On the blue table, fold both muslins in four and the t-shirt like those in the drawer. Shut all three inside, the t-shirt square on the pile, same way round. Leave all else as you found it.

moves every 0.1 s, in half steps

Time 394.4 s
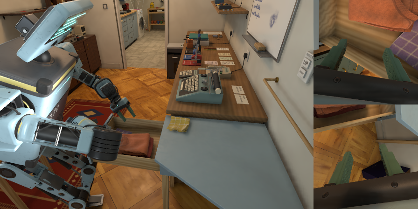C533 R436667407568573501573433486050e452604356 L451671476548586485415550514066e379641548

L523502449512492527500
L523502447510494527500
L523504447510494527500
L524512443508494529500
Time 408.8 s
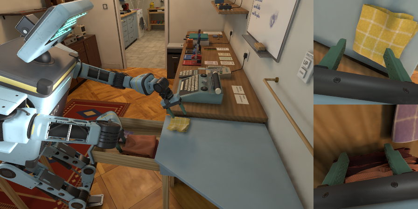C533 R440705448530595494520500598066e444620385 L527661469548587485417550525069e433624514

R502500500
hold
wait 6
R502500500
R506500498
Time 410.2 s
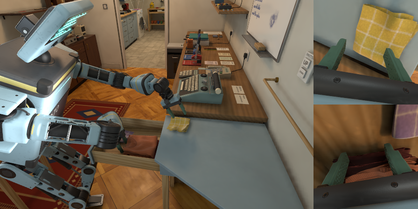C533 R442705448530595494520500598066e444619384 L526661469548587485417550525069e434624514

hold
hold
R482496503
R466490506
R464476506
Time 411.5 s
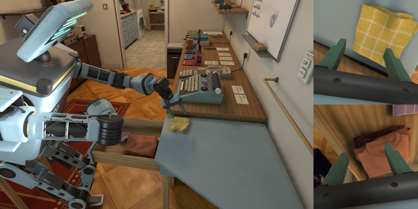C533 R433677441529595495526497597066e451606375 L526661469548587485417550525069e433624514

R505462418506516504500
R505468412506518504500
R508474410504518502500
R509482416504516502500
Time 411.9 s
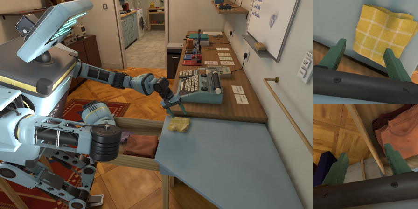C533 R434668420527596495540494592066e452602354 L527661469548587485417550525069e433624514

R511488421504514504500
R515492423502512504500e482478409
R517494423502512504500e476476410
R519496423502512504500
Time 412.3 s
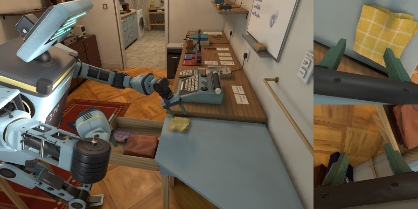C533 R437666402523597495549492587066e448597333 L527661469548586485417550525069e433624514

R523496423502512502500
R527496422504510502500
R529496422504510504500
R533498422502512504500
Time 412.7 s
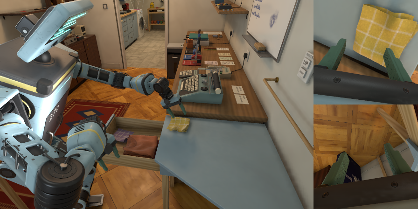C533 R442665385520598496556491582066e437593312 L527661469548587485417550525069e433624514

R535498422502512502500
R533498426502510502500
R532498434502508502500e447480451
R527500446502508502500
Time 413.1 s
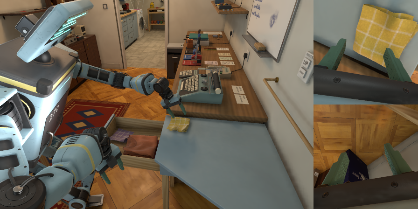C533 R450665368518598497563491577066e423589298 L526661469548587485417550525069e433624514

R520500461500506502500
R511500479
R504500494500502500500
hold
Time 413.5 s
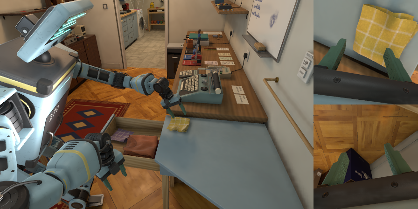C533 R452665363517598497565491575066e419588295 L527661469548587485417550525069e433624514

hold
R500500500 L508520497
L516538495
L518546495
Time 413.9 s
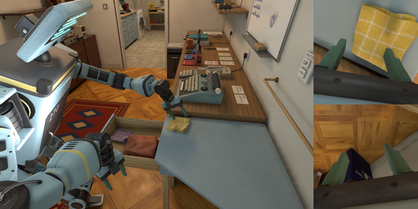C533 R452665363517598497565491575066e419588295 L528665468548587485417550525069e434624512

L516540495
L508524497
hold
L500500502
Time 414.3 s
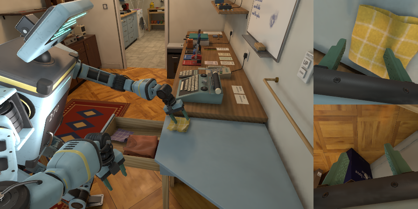C533 R452665363517598497565491575066e419588295 L531671468548587485417550525069e435625509

hold
hold
hold
L500506500
L502512500
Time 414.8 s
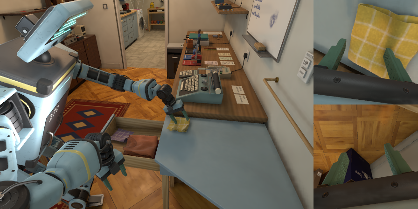C533 R452665363517598497565491575066e419588295 L531672468548587485417550525069e434625509

L500516498
L500514498
L500514500
hold
hold
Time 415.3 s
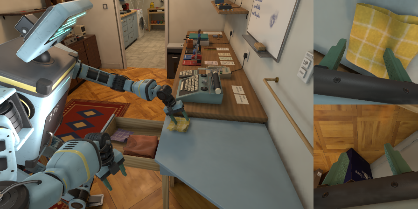C533 R452665363517598497565491575066e419588295 L531673468548587485417550525068e434625508

L496510500
L492506500
L486506501
L480506503500496500500
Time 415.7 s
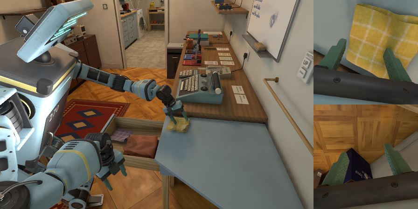C533 R452665363517598497565491575066e419588295 L529672468548586485417550525068e434626510

L476506504500494500500
L476506504500494500500
L474506504500494502500
L472506504500496502500
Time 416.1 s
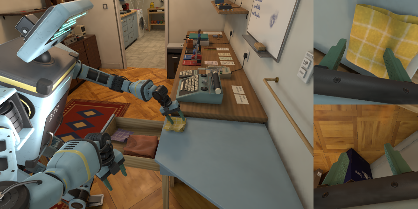C533 R452665363517598497565491575066e419588295 L524672469549586487416550521069e430629513

L470506504500496500500
L470506506500494500500
L470506504500494502500
L472506504500496502500
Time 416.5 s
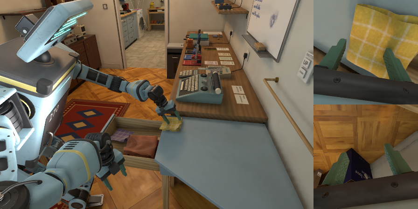C533 R452665363517598497565491575066e419588295 L518672470549586489416551518069e427632517

L476506502500496502500
L480506503
hold
hold
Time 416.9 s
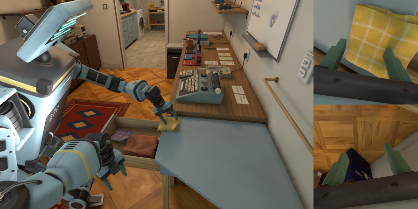C533 R452665363517598497565491575066e419588295 L515672470549586490415550517069e425633520

hold
hold
L494506502
L490506501
hold
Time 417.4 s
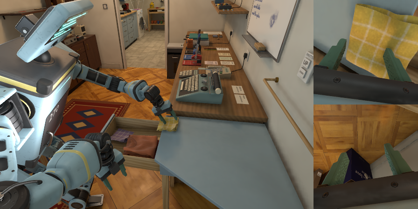C533 R452665363517598497565491575066e419588295 L514673470549586490415550517068e424633520

hold
hold
L498492502500500498500
L496478502500500494500
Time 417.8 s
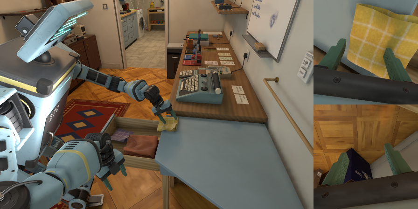C533 R452665363517598497565491575066e419588295 L513671470550586490416551517069e424633521

L494466502499500490500e493494522
L490464503497500486500
L482476507495500482500
L471492510496500476508
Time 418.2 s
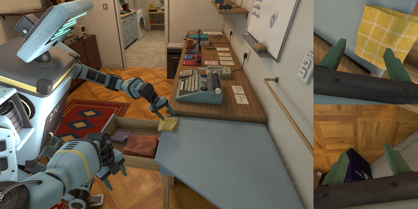C533 R452665363517598497565491575066e419588295 L510665472561579488423562515069e420634526

L459496511496500474500
L451496513494500474500
L453496511494500472500
L459498509496500474500
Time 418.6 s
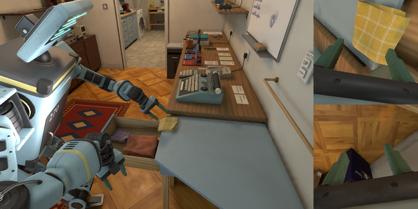C533 R452665363517598497565491575066e419588295 L500664474576564485438577512077e406639536

L465510508496500476500
L474522506496500476500
L478534503495500478500
L484538503495500480503
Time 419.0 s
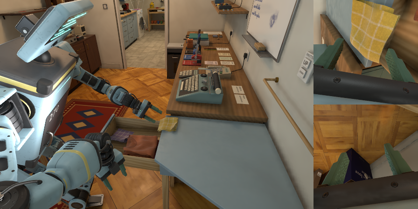C533 R452665363517598497565491575066e419588295 L494670475586549483452587509077e393644539

L488536501497500484500
L490530501499500488500
L496516500
hold
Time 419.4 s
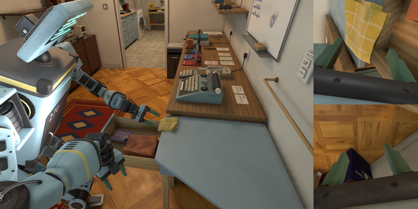C533 R452665363517598497565491575066e419588295 L493674475589542482459591508080e386649537

L500500500
hold
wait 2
L508504499
L516508497
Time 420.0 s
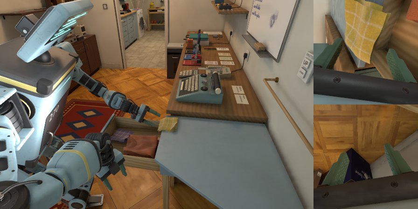C533 R452665363517598497565491575066e419588295 L493675475589542482458591508080e387649536

L526512496
L534516494
L537518492
L535516492
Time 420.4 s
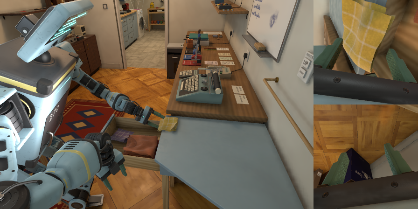C533 R452665363517598497565491575066e419588295 L500678474589542483458591508080e392650532

L528514494
L520510497
hold
hold
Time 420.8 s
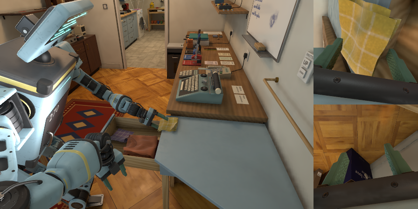C533 R452665363517598497565491575066e419588295 L505680473589542482458591508080e395650529

hold
hold
L498500500500500500489
L498498500500500500479
L496496502
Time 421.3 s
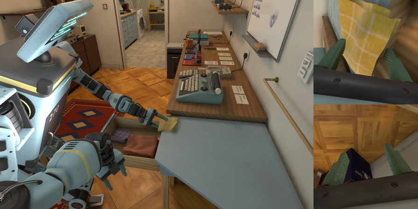C533 R452665363517598497565491575066e419588295 L505680473589543482458591508063e395650529

L496496502500500500485
L496498502
L496498500500500500490
L496498500
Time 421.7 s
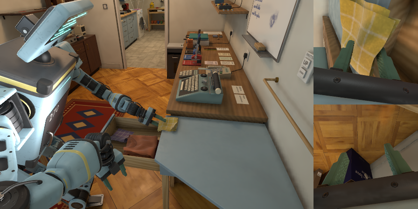C533 R452665363517598497565491575066e419588295 L504679473589543482458591508038e394650530

L496498502500500500490
L496498502
L496498500500500500490
L496498500
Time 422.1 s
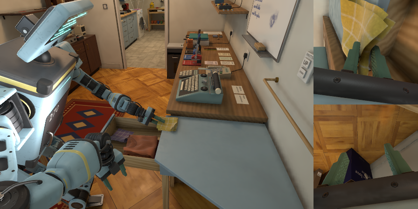C533 R452665363517598497565491575066e419588295 L503679474589542482458591508019e393650531

L496498502500500500490
L496498502
L494500502
hold
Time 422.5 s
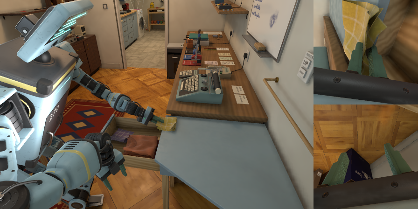C533 R452665363517598497565491575066e419588295 L502678474589542482459591508012e393650531

L500500500500500500497
L500500500500500500494
L500500500500500500494
L500500500500500500494
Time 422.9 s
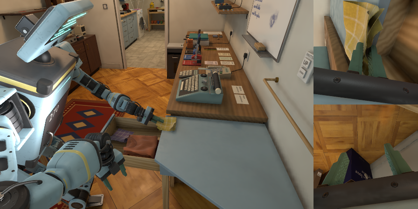C533 R452665363517598497565491575066e419588295 L502678474589542482459591508011e392650531

L500504500500500502494
L500504500500500502494
hold
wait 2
L494492502501498508490
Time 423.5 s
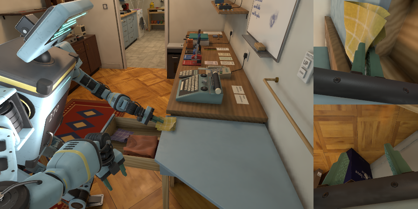C533 R452665363517598497565491575066e419588295 L502678474589541482459591508004e392650531

L488478503503498514500
L484468505503500520500
L484456503504502524500
L482450501506500528500
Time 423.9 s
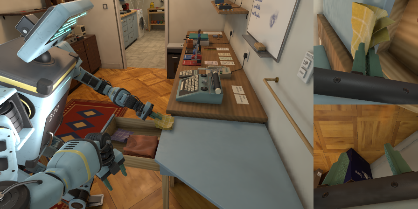C533 R452665363517598497565491575066e419588295 L499671475583554484447584510003e397644537

L480448499506500530500
L480448499504500530500
L482448499504500530500
L482456497506500530500
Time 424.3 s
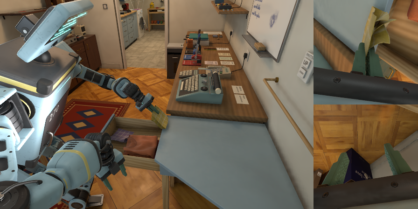C533 R452665363517598497565491575066e419588295 L494659474569571486430570513003e407636539

L480464495506502530500
L478476495506506526500
L476486495505510520500
L475492490503518514500
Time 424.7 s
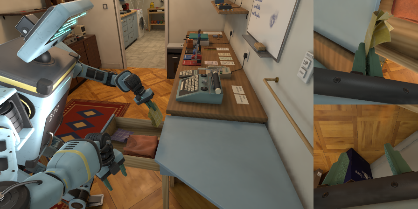C533 R452665363517598497565491575066e419588295 L489654473553584487418554520003e414631537

L473494488503526508500
L471496486502528504500
L467498482502530502500
L463500480502530504500
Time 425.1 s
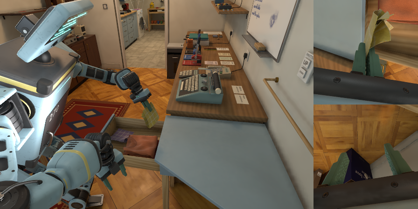C533 R452665363517598497565491575066e419588295 L482653470546586479422550538003e413629540

L461498478502530504500
L461498476502530504500
L459498475502530504500
L457498475502530504500
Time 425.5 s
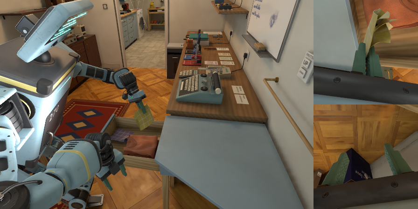C533 R452665363517598497565491575066e419588295 L473652465538588471432548556003e412628542

L457500475502530504500
L458500473502530504500
L456500473502530504500
L456500473502532502500
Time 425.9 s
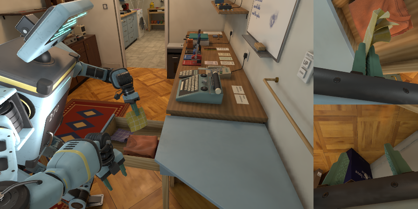C533 R452665363517598497565491575066e419588295 L464652459528589465445545571003e412628542

L456500473502530502500
L452502473502530502500
L450506471502530500500
L446508469500530500500
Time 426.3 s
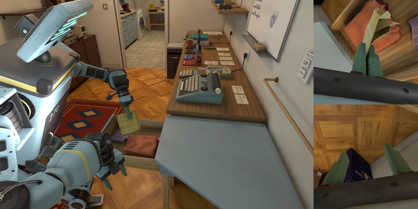C533 R452665363517598497565491575066e419588295 L453653453518590461463543582003e413628541

L444510468500530502500
L444512466502530500500
L444516466502530500500
L446518467502530500500
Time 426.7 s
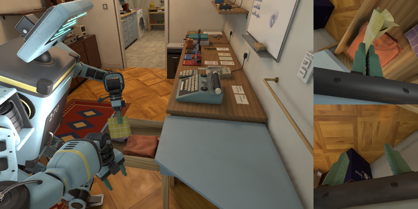C533 R452665363517598497565491575066e419588295 L440656446509591459483542589003e413631538

L446520467500532502500
L450522469500532502500
L456524471502530500500
L462524474502530500500
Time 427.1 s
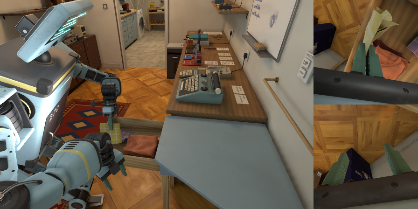C533 R452665363517598497565491575066e419588295 L429661439498591459504541591003e415634533

L469528476500528500500
L477536481500518500500
L483542483500508500500
L489542487
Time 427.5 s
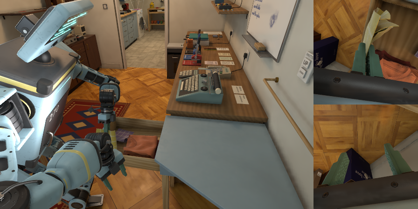C533 R452665363517598497565491575066e419588295 L424669434492591460517541590003e414638530

L494534494
L498520498
hold
L500500500
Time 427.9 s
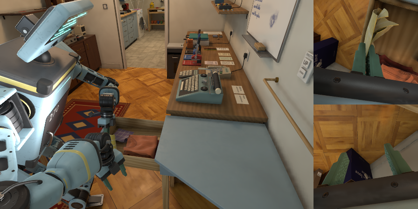C533 R452665363517598497565491575066e419588295 L423674433492591460517541590003e412639529

hold
L500500500
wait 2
L500506500
L500512500
L502518502
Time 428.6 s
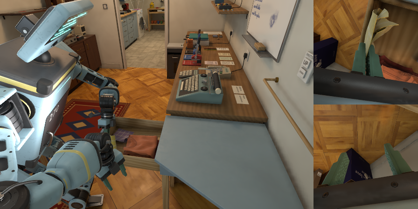C533 R452665363517598497565491575066e419588295 L423675433492591460517541590003e412640529

L502524504498500500500
L501526508496500500500
L501526512496502500500
L503524516496500500500
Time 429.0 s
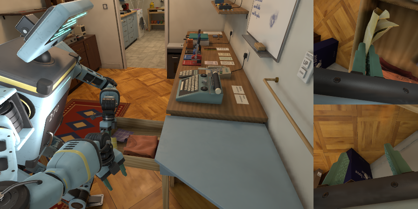C533 R452665363517598497565491575066e419588295 L424681435492590458518543588003e409640532

L505524520
L505520522496500500500
L505518522
L504518524496500502500
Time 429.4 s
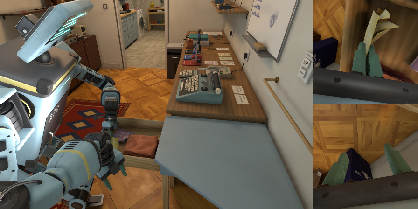C533 R452665363517598497565491575066e419588295 L425686440492589455517545587003e405639537

L504516526
L504516526496500500500
L504518524496500500500
L504520524496500502500
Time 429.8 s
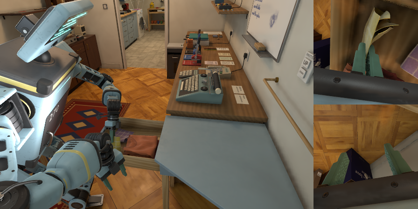C533 R452665363517598497565491575066e419588295 L426690446491588453517548586003e401637542

L504520524496500502500
L505520522494500502500
L505522520494500500500
L503522518494500500500
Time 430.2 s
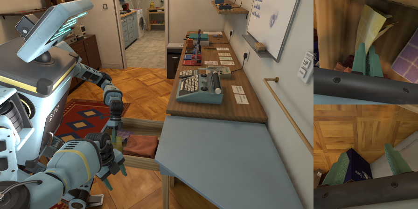C533 R452665363517598497565491575066e419588295 L427694451490585449516552584003e397636546

L503524518494500502500
L503524518494500502500
L503524516494500502500
L503524514494500502500
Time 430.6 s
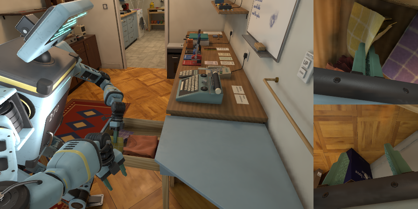C533 R452665363517598497565491575066e419588295 L427700455489583445516556581003e394635548

L503524514494500500500
L501520510496500500500
L500514506
L500508502498500500500
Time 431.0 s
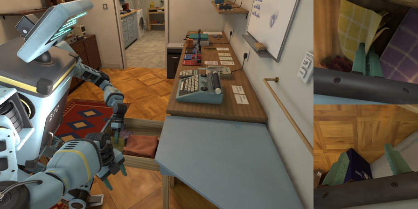C533 R452665363517598497565491575066e419588295 L428704457489581443515558580003e392635548

hold
hold
L500498502500502500510
L500496502500502500511
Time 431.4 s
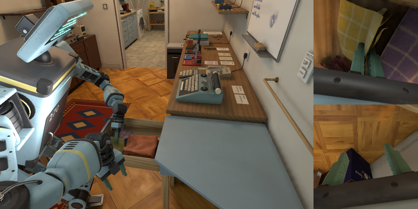C533 R452665363517598497565491575066e419588295 L428703457489581442516559579013e392635549

L500494502
L502494502500500500507
L502494502
L500496502
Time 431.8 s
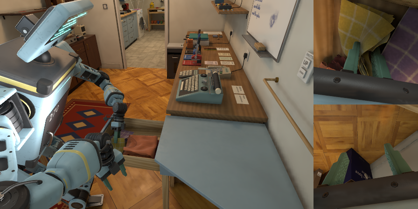C533 R452665363517598497565491575066e419588295 L428702457489581442516559579021e392635549

L500498502
hold
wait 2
L501492508
L503482518498500502500
